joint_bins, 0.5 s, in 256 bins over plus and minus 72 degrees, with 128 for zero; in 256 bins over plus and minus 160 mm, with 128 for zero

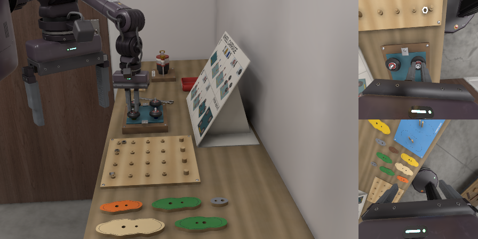R joints 157 54 -139 128 -78 32 -161, 373 -261 312, 0 0 -100, -74 -68 0, 110. L joints 97 78 -121 113 -67 -8 -150, 369 368 65, 0 0 -100, -100 5 0, 13. Torso joints 829. Base. Camera 589 -913 571, -5 92 -39, 100 4 -2

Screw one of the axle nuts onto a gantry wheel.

128 128 128 128 128 128 128 255 126 129 130 129 128 127 148 43 128 128 128 128
